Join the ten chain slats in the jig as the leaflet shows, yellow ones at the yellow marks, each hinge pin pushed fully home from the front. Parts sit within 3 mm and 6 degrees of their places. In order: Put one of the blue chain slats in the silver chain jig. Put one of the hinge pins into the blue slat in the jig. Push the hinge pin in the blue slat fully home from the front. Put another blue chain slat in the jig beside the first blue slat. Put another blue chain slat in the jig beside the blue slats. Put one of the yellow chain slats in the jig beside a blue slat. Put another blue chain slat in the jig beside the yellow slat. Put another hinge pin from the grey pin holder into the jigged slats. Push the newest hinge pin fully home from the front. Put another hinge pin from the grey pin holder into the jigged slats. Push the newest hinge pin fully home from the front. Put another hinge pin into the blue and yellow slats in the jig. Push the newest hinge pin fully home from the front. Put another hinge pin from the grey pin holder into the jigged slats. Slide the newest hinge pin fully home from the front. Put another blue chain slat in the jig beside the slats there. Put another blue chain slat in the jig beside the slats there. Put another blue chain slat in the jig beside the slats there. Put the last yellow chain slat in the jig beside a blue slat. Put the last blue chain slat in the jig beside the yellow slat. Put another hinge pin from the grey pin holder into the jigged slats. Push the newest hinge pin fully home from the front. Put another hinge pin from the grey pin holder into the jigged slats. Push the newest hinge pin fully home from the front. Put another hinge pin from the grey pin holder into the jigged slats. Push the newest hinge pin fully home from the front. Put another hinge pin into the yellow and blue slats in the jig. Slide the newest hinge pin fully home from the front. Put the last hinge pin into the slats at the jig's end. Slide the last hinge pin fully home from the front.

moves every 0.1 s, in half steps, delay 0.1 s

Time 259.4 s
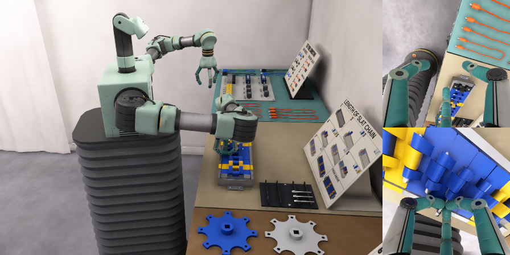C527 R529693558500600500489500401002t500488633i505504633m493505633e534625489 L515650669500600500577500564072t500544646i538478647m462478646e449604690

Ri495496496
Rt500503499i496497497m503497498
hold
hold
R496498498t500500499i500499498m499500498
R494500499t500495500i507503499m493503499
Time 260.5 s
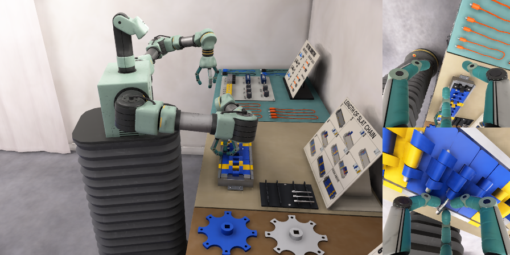C527 R528693558500600500489500401024t500479633i516510632m482510633e534625489 L515650669500600500577500564072t500544646i538478647m462478646e449604690

R493484497i503501500
R493486497i499499500
Ri498499500
Ri498499500
hold
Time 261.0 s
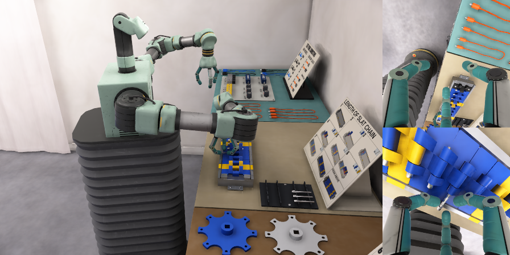C527 R527692558500600500489500401027t500479632i519511633m482510633e534624489 L515650669500600500577500564072t500544646i538478647m462478646e449604690

hold
R498488501500504493500t500491500i507504500m492505499
R498480504503508486500t500487504i514508508m485509507
R495474508505514478500t500484509i516509510m484509510
R494474509508518474500t500489509i511506509
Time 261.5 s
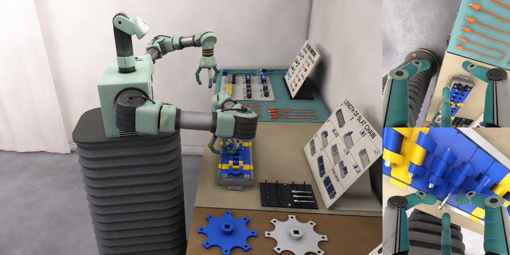C527 R527690559505600501485502401053t500466637i530517639m469518639e535622489 L515650669500600500577500564072t500544646i538478647m462478646e449604690

R495476510510522470500i505503504
R496478512511524468500
R495482510512522469500t500498501
R495486510509520473500t500500499
R494490506507514481500t500499500
